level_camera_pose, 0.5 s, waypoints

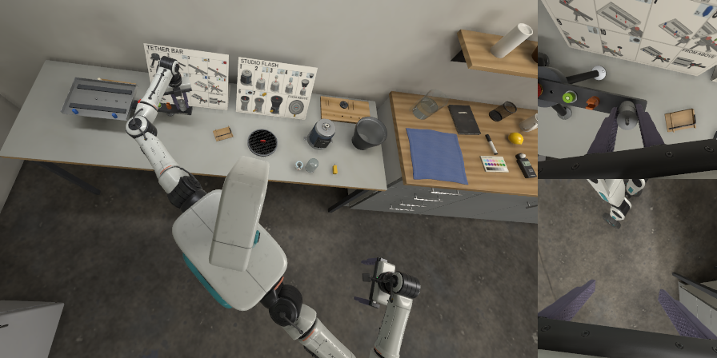R 484 963 -42, 0 100 0, 34 0 94, 128. L -311 1062 778, 0 100 0, 95 0 31, 35. Base. Camera 1218, 12 93 35, 99 -12 0
R621741239500600500534500594128 L422765445500600500595500531035 B500500500

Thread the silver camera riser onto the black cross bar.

R621741240500600500534500594128 L422766445500600500600500494050 B501500500
